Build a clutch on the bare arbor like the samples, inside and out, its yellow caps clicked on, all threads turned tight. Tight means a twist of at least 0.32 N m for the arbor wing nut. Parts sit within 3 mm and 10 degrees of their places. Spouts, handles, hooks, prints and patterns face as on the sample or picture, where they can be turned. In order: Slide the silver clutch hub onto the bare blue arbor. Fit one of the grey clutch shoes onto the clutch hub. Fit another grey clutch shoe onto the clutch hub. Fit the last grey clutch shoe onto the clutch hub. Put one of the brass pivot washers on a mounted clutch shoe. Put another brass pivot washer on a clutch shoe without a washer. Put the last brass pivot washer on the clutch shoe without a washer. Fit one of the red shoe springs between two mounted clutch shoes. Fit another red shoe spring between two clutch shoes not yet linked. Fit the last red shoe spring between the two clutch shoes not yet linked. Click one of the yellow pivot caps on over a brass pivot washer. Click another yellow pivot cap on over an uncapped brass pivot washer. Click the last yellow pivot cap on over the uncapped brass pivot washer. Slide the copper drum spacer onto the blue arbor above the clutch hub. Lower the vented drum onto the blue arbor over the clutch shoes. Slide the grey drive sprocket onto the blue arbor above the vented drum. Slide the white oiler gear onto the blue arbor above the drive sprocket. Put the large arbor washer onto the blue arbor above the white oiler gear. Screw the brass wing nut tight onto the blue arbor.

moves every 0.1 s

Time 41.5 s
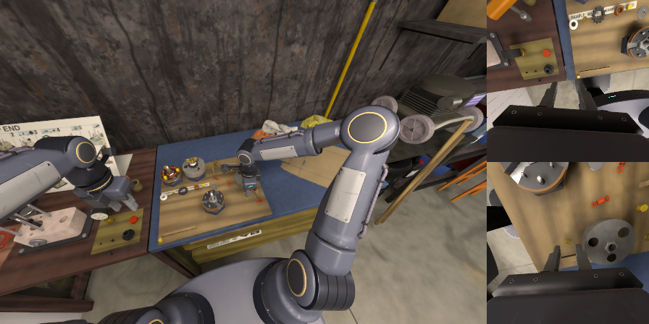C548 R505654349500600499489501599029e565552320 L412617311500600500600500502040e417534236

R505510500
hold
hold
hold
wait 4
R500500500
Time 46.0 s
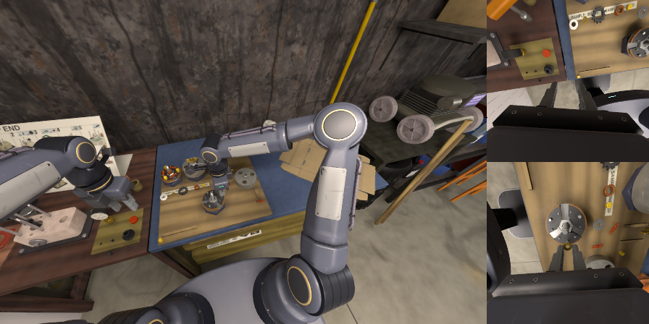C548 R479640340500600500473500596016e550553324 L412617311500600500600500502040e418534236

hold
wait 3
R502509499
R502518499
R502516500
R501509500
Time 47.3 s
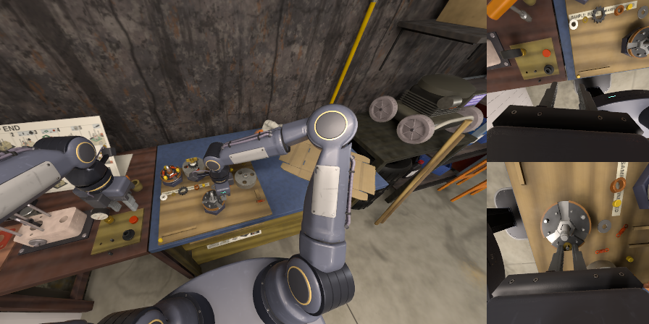C548 R480649340500600500473500596016e549555327 L412617311500600500600500502040e418534236

hold
R500500499500499500505
hold
R500500499500500500500
hold
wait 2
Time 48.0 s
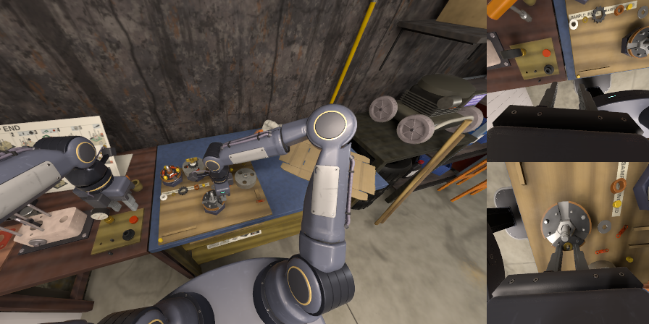C548 R479649340500600500473500596021e548556327 L412617311500600500600500502040e418534236

R501496500
R501488500
R503484505500502500500
R507484515500506500500
R511489528500510500500
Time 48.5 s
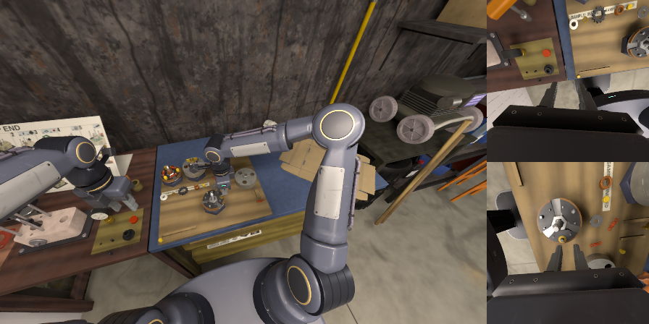C548 R481643345500600500479500598021e550554326 L412617311500600500600500502040e418534236

R515497539500514500500
R517504545500516500508
R518507547500517500500
R517508546501517500500e502516514
R517510545501517500500
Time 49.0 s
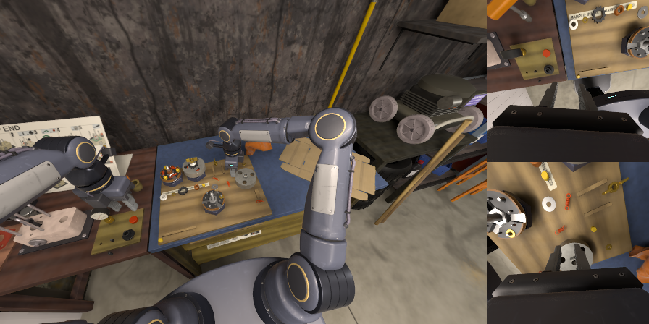C548 R490646370500600500509500600029e553559330 L412617311500600500600500502040e418534236

R517511544500517500500
R517512544500516500500
R516513542501515500500
R514513536501513500500
R510512526501510500500
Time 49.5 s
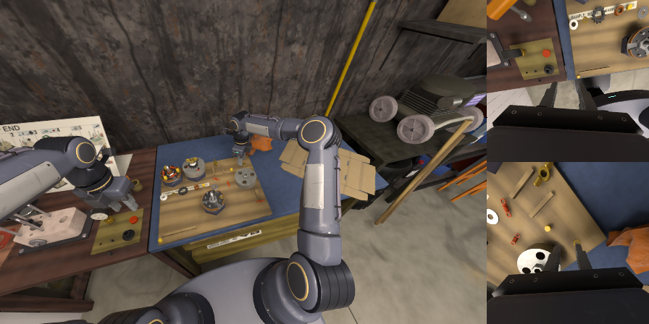C548 R498653392500600499536501593029e550570338 L412617310500600500600500502040e418534236

R507511517501507500500
R504507509
R501502503500501500500
hold
hold
hold
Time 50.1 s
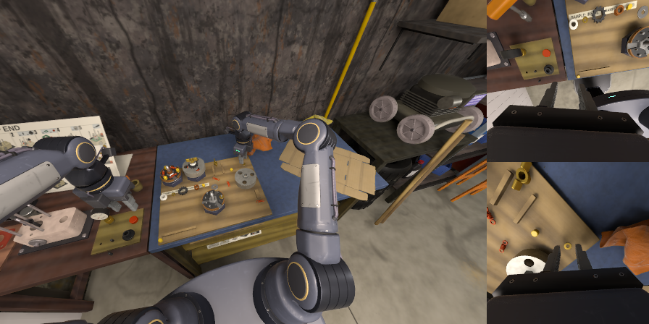C548 R500656396500600499541501591029e549573340 L412617310500600500600500502040e418534236

hold
R500505498
R499510498
R500512499
R500510499
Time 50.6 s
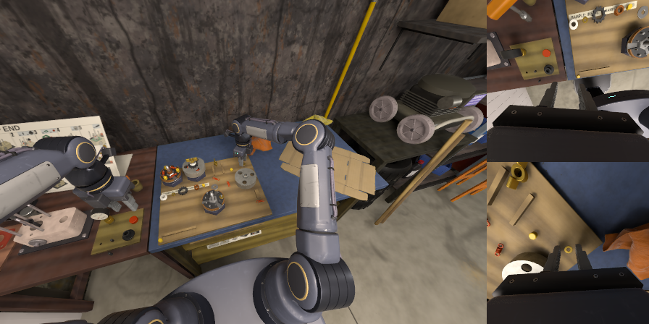C548 R499660396500600499541501591029e549575341 L412617310500600500600500502040e418534236

R501507499
R501503499
hold
R500500499
R500500499500500500485
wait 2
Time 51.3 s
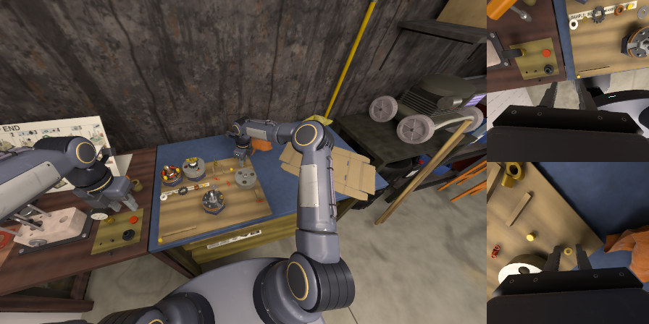C548 R499662396500600500541500591024e549576341 L412617310500600500600500502040e418534236

hold
hold
hold
R500500498500500500500
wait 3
R500494499
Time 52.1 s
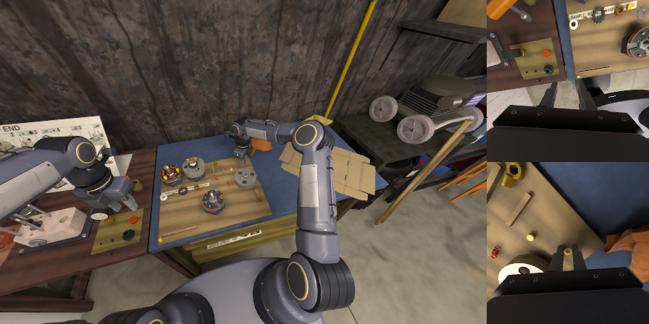C548 R499662396500600500541500591016e549575341 L412617310500600500600500502040e418534236

R499488498
R495481492500502500500
R489478483500503500500
R480478471500505500500e498482489
R474481463500507500500e495481488
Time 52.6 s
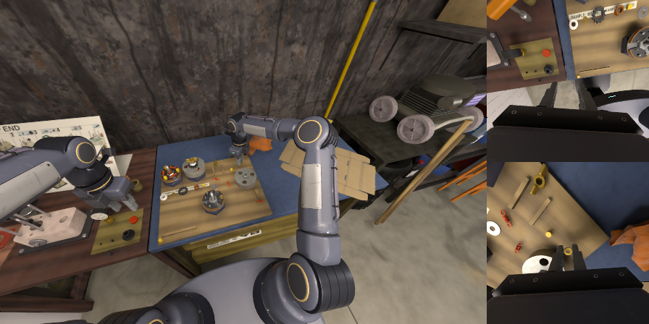C548 R494653388500600500545500589016e548569337 L412617310500600500600500502040e418534236

R471483459500508500500e491481487
R470485457500508500500e489482487
R469486455500509500500
R470487456500509500500
R470488457500508500500
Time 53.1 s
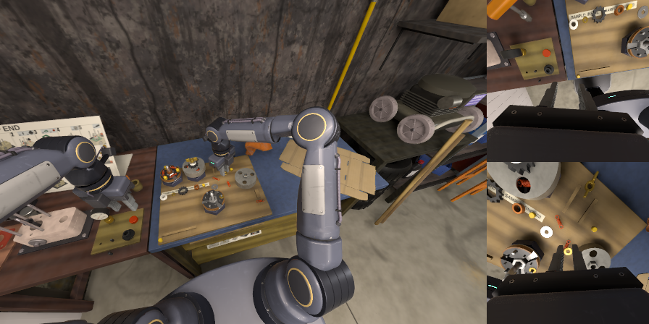C548 R478645365500600500559500581016e542558330 L412616311500600500600500502040e418534236

R470489457499508500500
R472491460499507500500
R476493465500506500500
R482495473500505501500
R489497483500504501500
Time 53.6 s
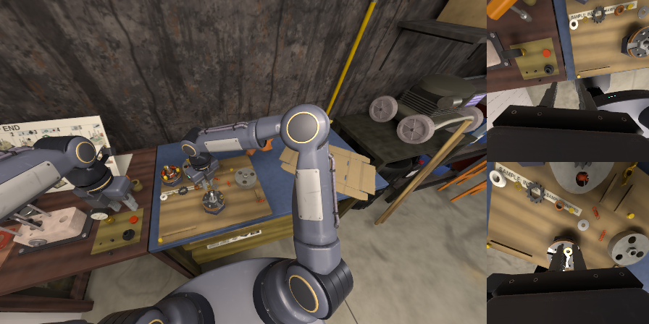C548 R464640346500600500568500573016e533553324 L412616311500600500600500502040e418534236

R496499492
hold
hold
hold
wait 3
R500509499
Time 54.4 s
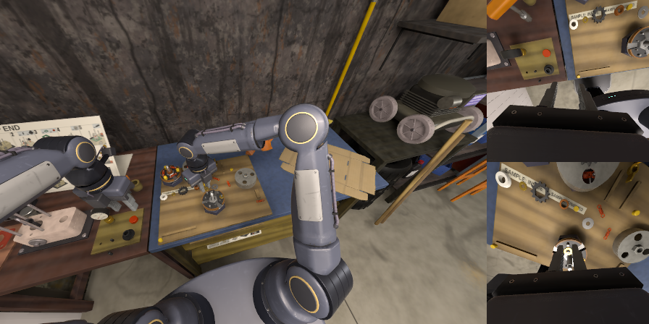C548 R462640344500600500570500572016e532552323 L412616311500600500600500502040e418534236

R500518499
R500516500
R501509500e499506506
R501507499
R501507499
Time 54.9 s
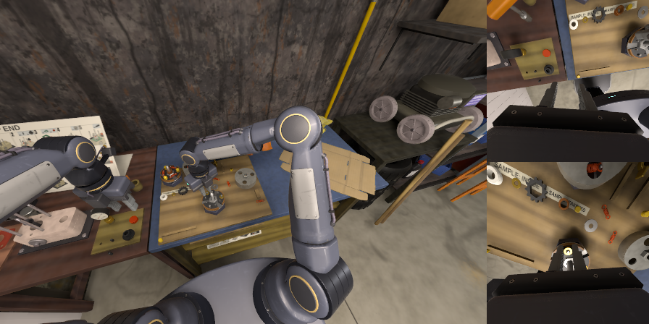C548 R462648344500600500570500572016e531555326 L412616311500600500600500502040e418534236

R501505499
R501503499
hold
hold
R501500500500500500505
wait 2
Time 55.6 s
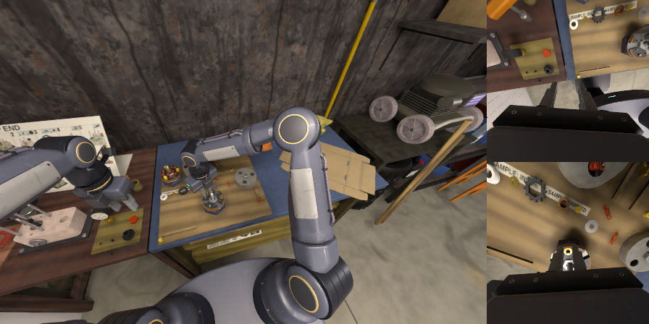C548 R462649344500600500570500572016e530556327 L412617311500600500600500502040e418534236

hold
R501498499 L501500500500501500500
R501492499 L503505505500503500500
R501484499 L504512512500506500500
R505474500 L506520520500509501500
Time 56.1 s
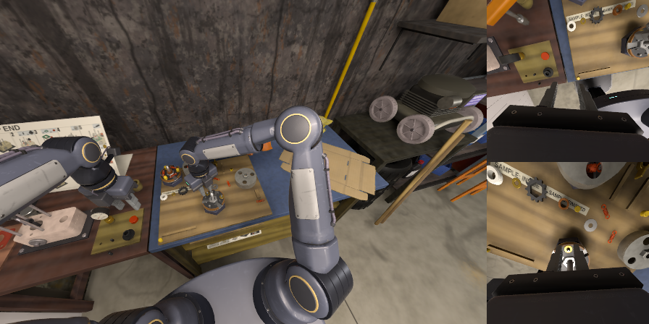C548 R462646344500600500570500572021e531555326 L413619313501600500600499497040e417534240

R511467499500501500500 L508527527500512501489
R526466500500503500500 L510530531500515500500
R540469500500504500519 L510532532501515500500
R549473499500505500500 L510533533501515500500
R551477499500505500500 L510533533501516500500
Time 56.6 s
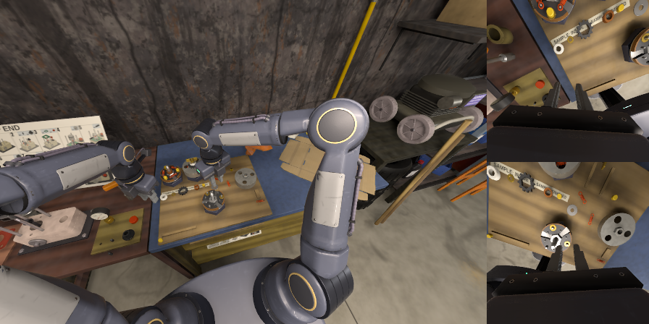C548 R478629344500600500574500568021e547545315 L417636330500600499596500471029e416538262

R551480500500505500500 L509532532500516500500
R551482500499505500500 L508531530500514500500
R553484499499506499500 L508529528501513500500
R553485499500506499500 L507524523501511500500
R553486499500506500500 L504517516501508500500
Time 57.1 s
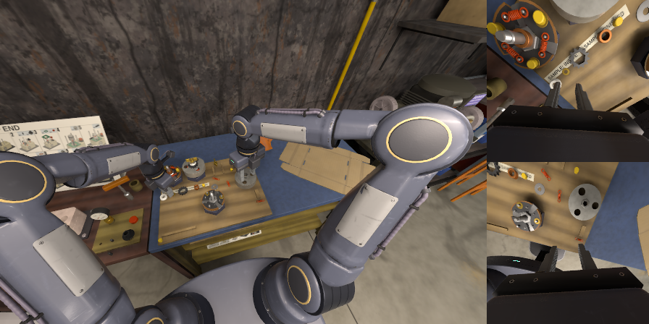C548 R506620344500600500580500560040e564538297 L421653346500600499585499447029e415548283

R552488500500505500500 L503511509501504500500
R549490500500505499500 L502505504501502500500
R543493499500505499500
R531498499
R519502499500502499500
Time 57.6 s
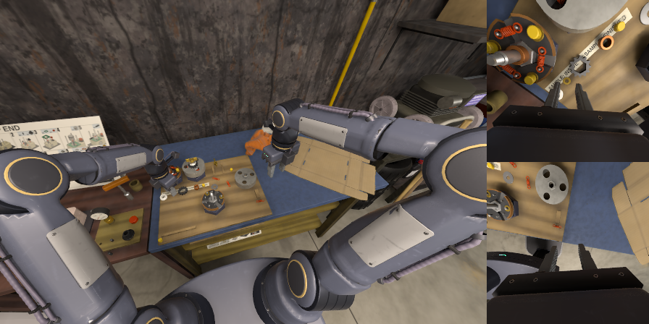C548 R530616345499600500585500553040e570535281 L422656349500600500583500444029e415551286

R509502500
hold
R500499499500500500500
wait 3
L499499499
hold
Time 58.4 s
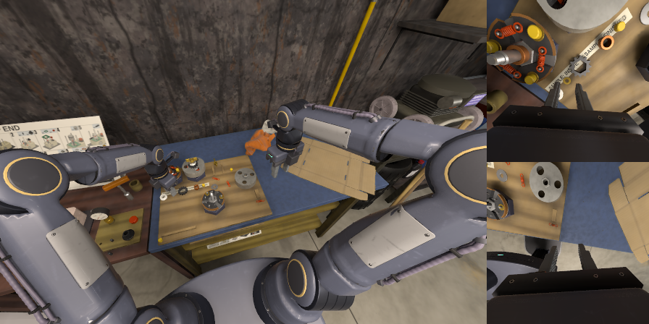C548 R532616345500600500586500552040e570535280 L422656349500600500583500444029e415551286

hold
hold
L499505499
L498511500
L498513500
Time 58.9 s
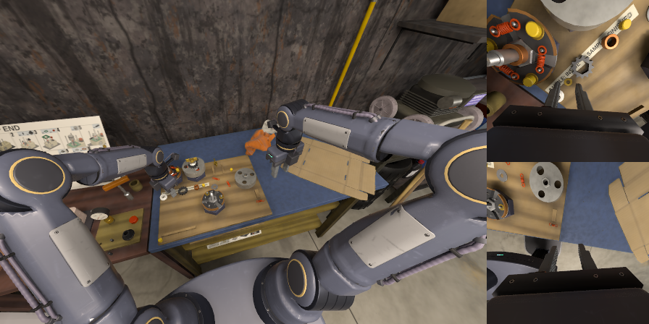C548 R532616345500600500586500552040e570535280 L421659349500600500583500444029e414552287

L499510499
L500506498
L500503499
L500502499
hold
L500500499500500500485
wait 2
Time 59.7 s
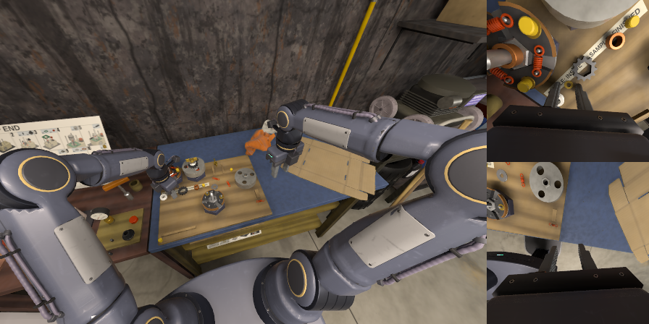C548 R532616345500600500586500552040e570535280 L421662349500600500583500444029e414553289

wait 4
L500500499500500500497
hold
hold
L500494499
L502488498
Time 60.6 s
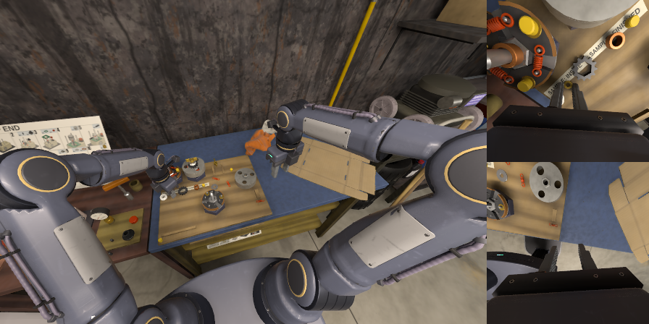C548 R532616345500600500586500552040e570535280 L421661349500600500583500444017e414553288

L510483495500498500500
L520481490500495500500
L531480484500493500500
L540480480500491500500
L546481478500490500500
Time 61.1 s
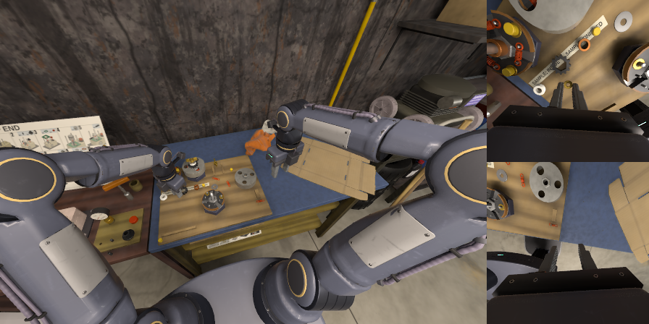C548 R532616345500600500586500552040e570535280 L434651343500600500588500453017e420545281

L546483478500490500500
L545484478500490500500
L544484478500490500500
L542486479499491499500
L537489481499492499500
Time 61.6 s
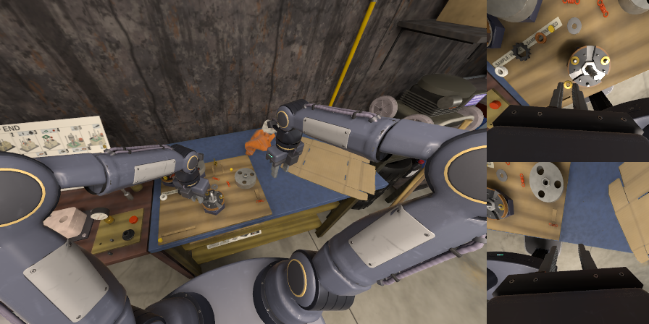C548 R532616345500600500586500552040e570535280 L459642331500600500595500470017e430538274

L527492487500494500500
L518495491500496500500
L508498495
hold
hold
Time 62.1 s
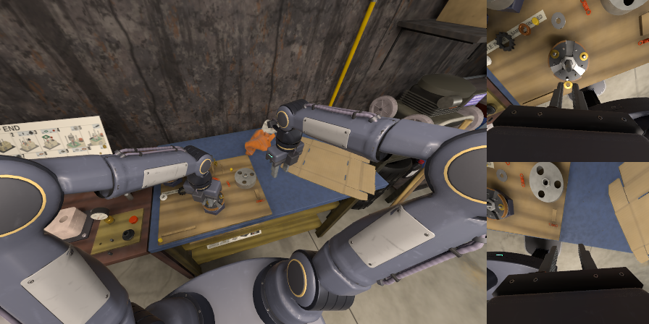C548 R532616345500600500586500552040e570535280 L467640327500600500597500476017e433537273

hold
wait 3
L499510499
L498518499
L498515499
L499509498
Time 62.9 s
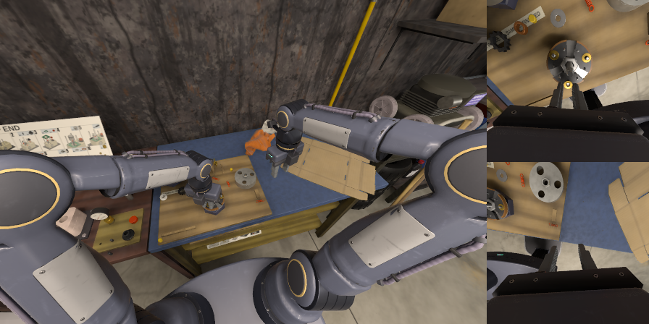C548 R532617345500600500586500552040e570535280 L467646328500600499597500476017e434538276

L499507498
L500508499
L500506499
L500503499
hold
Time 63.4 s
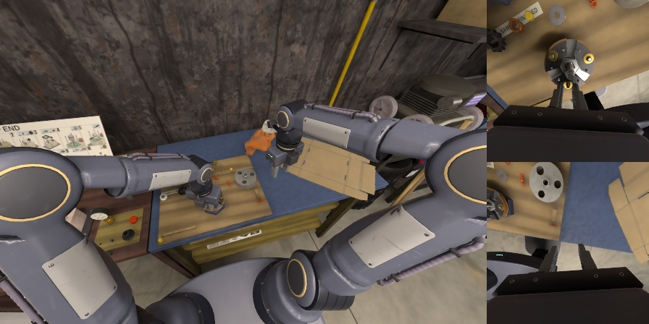C548 R532616345500600500586500552040e570535280 L467649327500600500597500476017e435539277

hold
hold
L500500499500500500505
hold
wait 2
R497505499500502500500 L499496499
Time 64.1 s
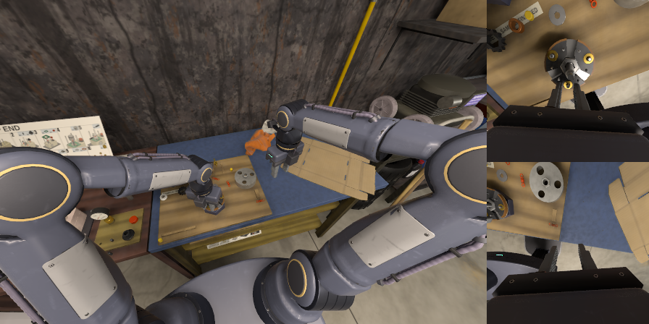C548 R532617345500600500586500551040e570535280 L467649327500600499597500476022e435539277

R493514498500504500500 L499489499
R488526497500508500506 L494482498
R483536496500511500500 L485478494500498500500
R480544496500512500500 L473476491500496500500
R479548496501513500500e495510536 L462476488500495500500
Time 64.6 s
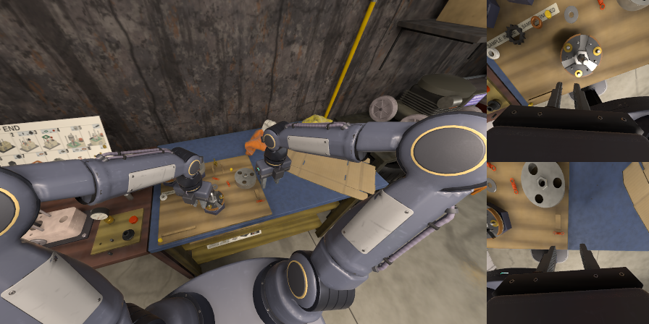C548 R524635344500600499594500535046e569537291 L458639325500600500598500479022e430536269

R481548496501512500500 L456476486500494500518
R485544497500510501500 L455476485500494500500
R490534498500507501500 L456478486500494500500
R494524498501504500500 L456478486500494500500
R498514498 L456479485500494501500
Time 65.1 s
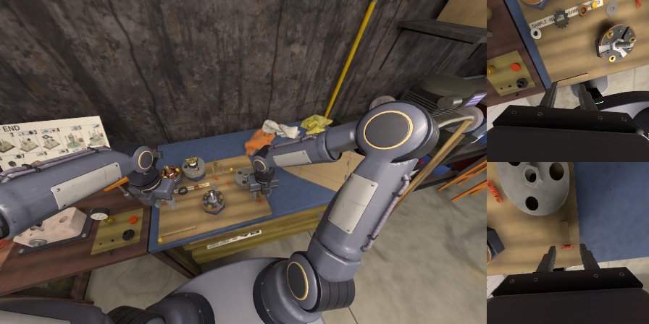C548 R518655343500600500598500522046e564543307 L434626317501600500600499491040e421534249

L456479485500494501500
L458480486500494500500
R500499500 L463483488499495500500
L470487490499496501500
L479492493500497501500
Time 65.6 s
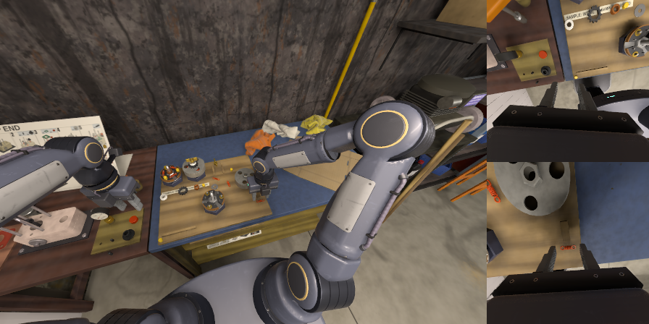C548 R518656343500600500598500522046e564543309 L414617311500600500600500500040e418534237

L488496496
hold
L500499499
hold
hold
R500504499
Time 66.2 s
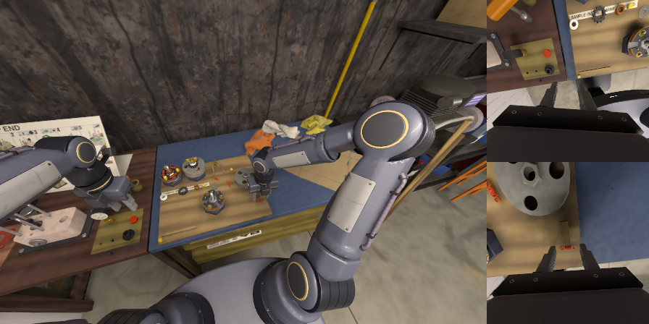C548 R518656343500600500598500522046e564543309 L412617311500600500600500501040e418534236

R500509499
R501511499
R501509499
R500506499
R500503499
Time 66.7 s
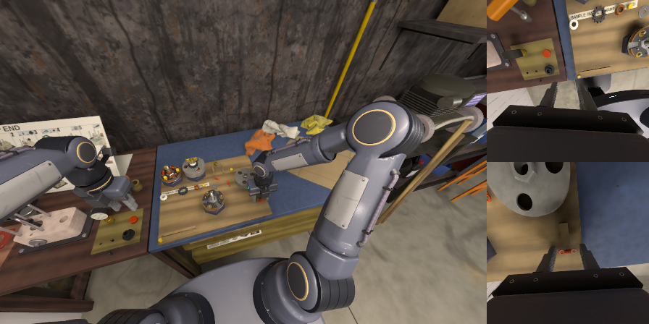C548 R518661343500600500598500522046e562545312 L412617311500600500600500501040e418534236

hold
hold
R500499500500500500482
hold
hold
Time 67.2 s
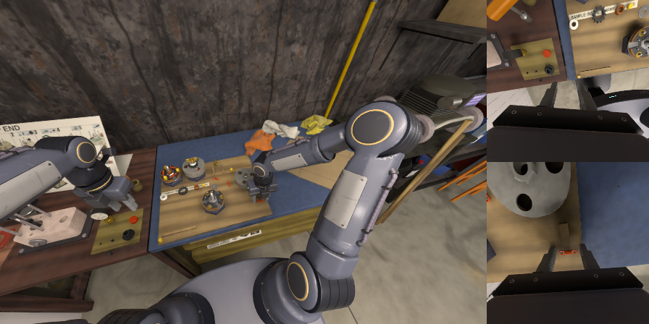C548 R518661343500600500598500522044e562545312 L412617311500600500600500501040e418534236

hold
hold
hold
hold
R501500499500500500493
R501500499500500500504
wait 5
R500494499
R499487499
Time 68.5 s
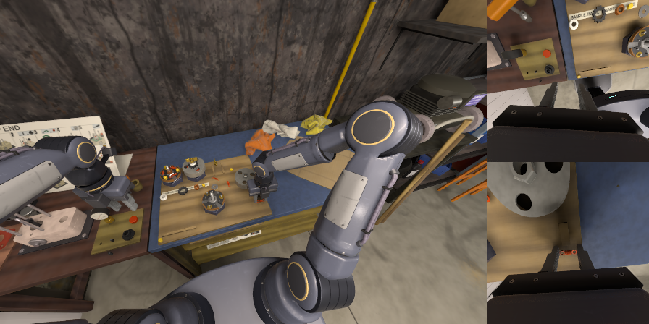C548 R518660343500600500598500522034e563545311 L412617311500600500600500501040e418534236

R492481500500502500500
R484478500500504500500
R471479501500508500500
R459480502500512500500
R453482502500514500500
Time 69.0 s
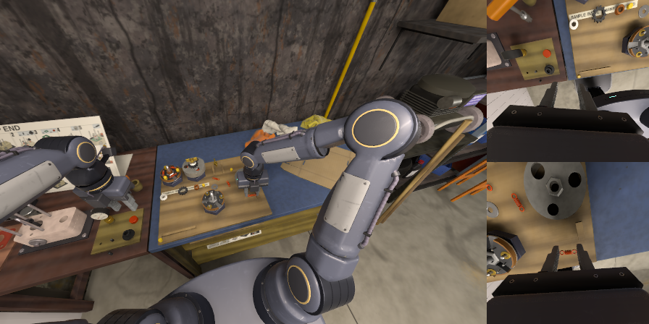C548 R506650344500600500599500510034e558543310 L412617311500600500600500501040e418534236

R451484502500514500500e475505514
R452486502500514501500
R452487503500514501500
R456489502500512500500
R463492501500510500500
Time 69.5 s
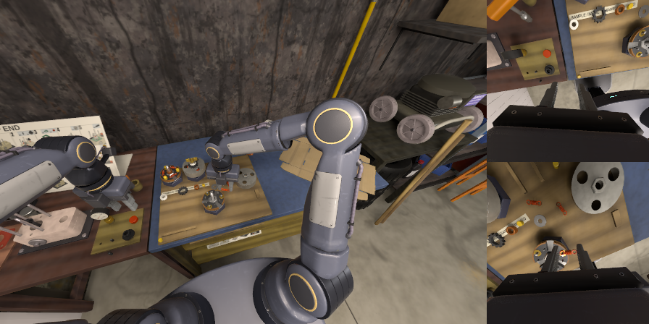C548 R480642345501600499599499485034e542546317 L412617311500600500600500501040e418534236

R473495501501508501500
R484498501501505501500
R493499500500502500500
R498499499500501500500
hold
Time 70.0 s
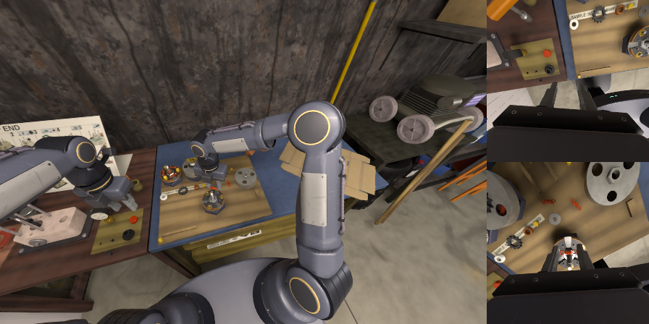C548 R471641346500600500597500476034e536547318 L412617311500600500600500501040e418534236

hold
hold
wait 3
R502510500
R502519500
R502516499
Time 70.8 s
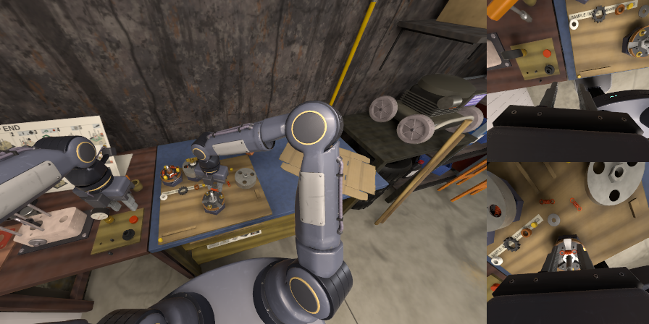C548 R472645346500600500597500476034e535548319 L412617311500600500600500501040e418534236

R501508499
R501504499
R501503499
R501505500
R501507500
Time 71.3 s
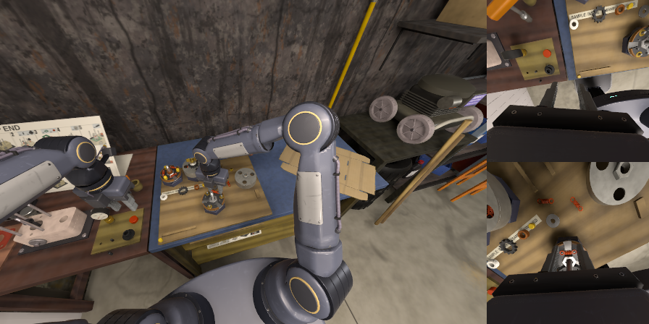C548 R472648346500600500597500476034e534549320 L412617311500600500600500501040e418534236

R501507499
R501508499
hold
R501508499
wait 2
R502504499
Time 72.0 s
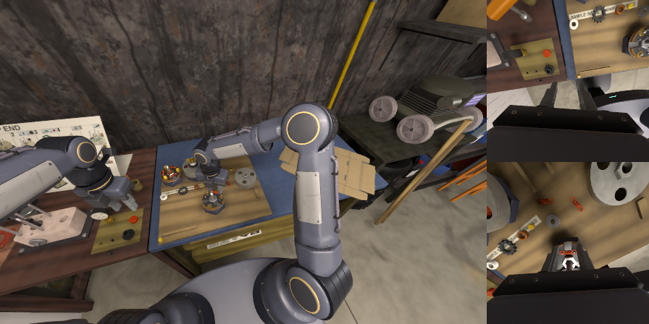C548 R471649346500600500597500476034e533550321 L412617311500600500600500501040e418534237

R502500499500500500510
R502499499500500500505
hold
R501500499
R501498499
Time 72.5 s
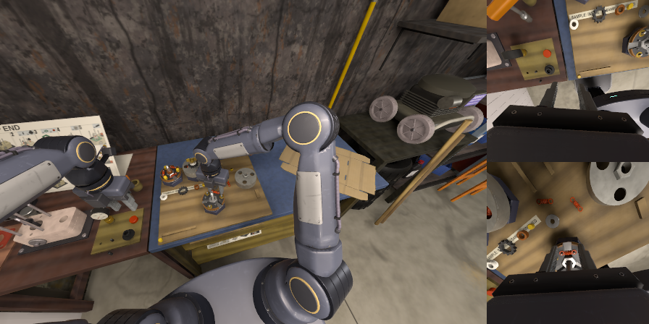C548 R472648346500600500597500476039e534549320 L412617311500600500600500501040e418534236

R501492499
R500486501
R498489510
R496498522500502500507
R495510533500503500500e490518519
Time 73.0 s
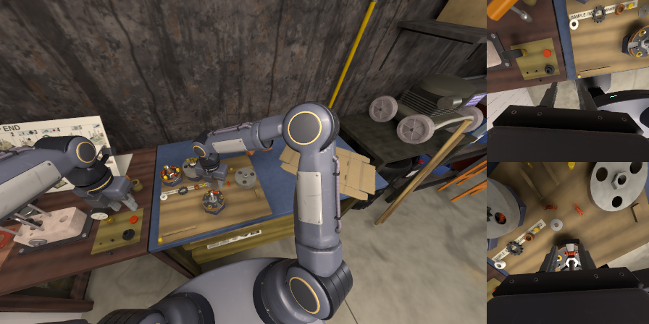C548 R471645351500600500597500475039e534550321 L412617311500600500600500501040e418534236

R494518537500503500500e488524523
R494520534500503500500e487524521
R495517529501503500500
R497513520
R499509512
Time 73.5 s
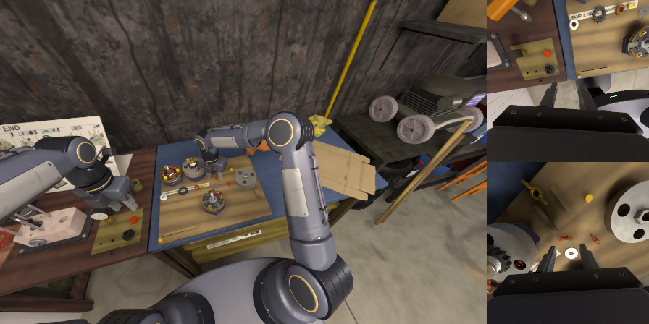C548 R468654368500600500595500470046e527561330 L412617311500600500600500501040e418534236

R500504505
R500501501
hold
hold
hold
R500504499
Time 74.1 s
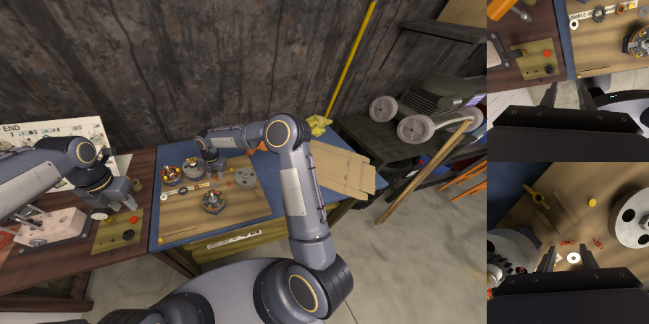C548 R467656369500600500595500470046e527562331 L412617311500600500600500501040e418534236

R500509499500501500500
R500511499
R501509499
R501505499
R501503499
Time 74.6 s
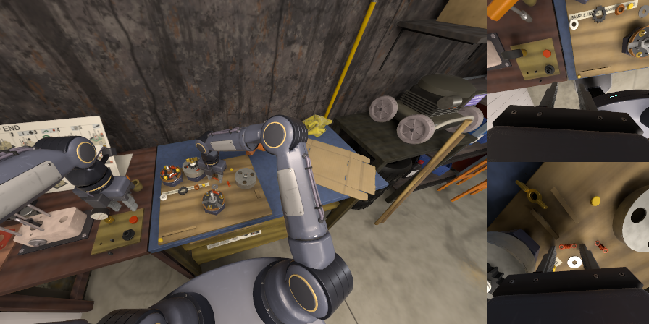C548 R467661369500600500595500469046e525564332 L412617311500600500600500501040e418534236

hold
hold
R501499500500500500482
hold
hold
R500500499
